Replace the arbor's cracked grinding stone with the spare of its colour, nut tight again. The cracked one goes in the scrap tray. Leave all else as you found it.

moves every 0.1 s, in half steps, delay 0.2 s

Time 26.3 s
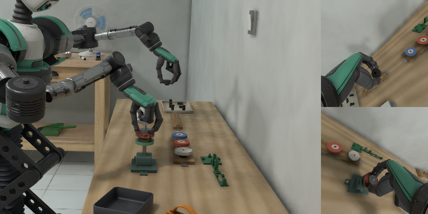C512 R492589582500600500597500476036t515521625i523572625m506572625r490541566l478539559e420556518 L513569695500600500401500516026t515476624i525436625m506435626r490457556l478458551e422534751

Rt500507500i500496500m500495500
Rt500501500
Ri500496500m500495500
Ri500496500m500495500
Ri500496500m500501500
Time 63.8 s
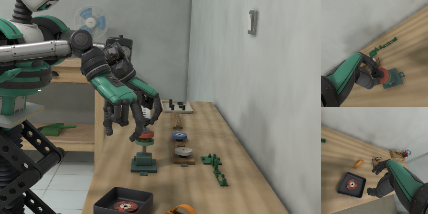C512 R481569498500600500587500451053t514513625i524580626m506581626r490540566l478538559e375532500 L494582582500600500402500481026t515476624i524435626m506434626r490457556l478458551e466537663

L500508500
hold
hold
L501502502
L501496502
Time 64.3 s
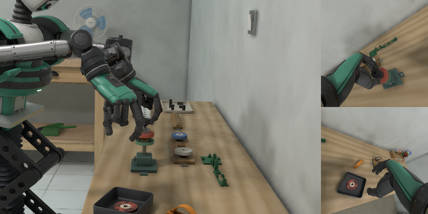C512 R481569498500600500587500451053t514513625i524580626m506581626r490540566l478538559e375532500 L494582582500600500402500481026t515476624i524435626m506434626r490457556l478458551e466537663

L502494499
L502496499
L502500499
L500504500
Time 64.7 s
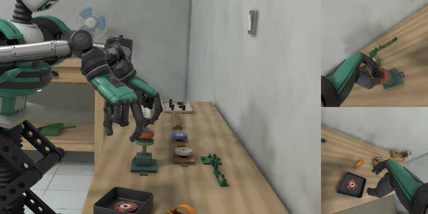C512 R481569498500600500587500451053t514513625i524580626m506581626r490540566l478538559e375532500 L495582582500600500402500482026t515476624i524435626m506434626r490457556l478458551e466537663

L500506500
L500506500
L500506500
L500504500
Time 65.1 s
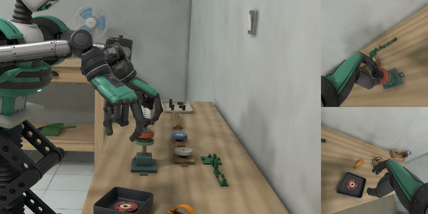C512 R481569498500600500587500451053t514513625i524580626m506581626r490540566l478538559e375532500 L495582582500600500402500482026t515476624i524435626m506434626r490457556l478458551e466537663

hold
hold
hold
L500502500
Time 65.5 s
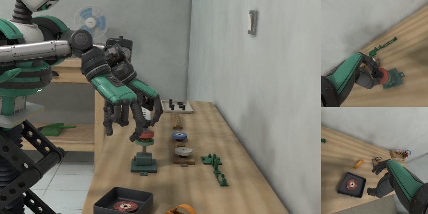C512 R481569498500600500587500451053t514513625i524580626m506581626r490540566l478538559e375532500 L495583582500600500402500482026t515476624i524435626m506434626r490457556l478458551e465538663

L498506501500504500500
L498504501500532500500e508496531
L500502500500562500500
L500502500500576500500
L500500500498578501500e508500567
